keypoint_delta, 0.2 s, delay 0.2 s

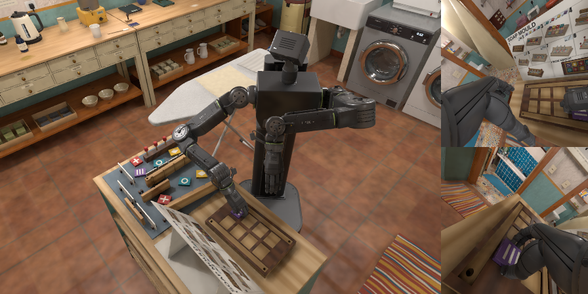R 57 1070 716, 2 100 0, 70 -1 -71, 41, tips 13 12 105, 20 65 106, 5 65 106, -8 36 47, -18 35 43. L 156 843 695, 0 100 0, 8 0 100, 81, tips 13 10 103, 18 -89 104, 3 -90 105, -11 -90 102, -24 -88 86. Base. Camera 1936, -1 70 72, 100 2 0

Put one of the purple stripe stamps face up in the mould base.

R497462501500499506501499495t500498500i500502500m500502500r500500500l500500500 L500500500 B500500500
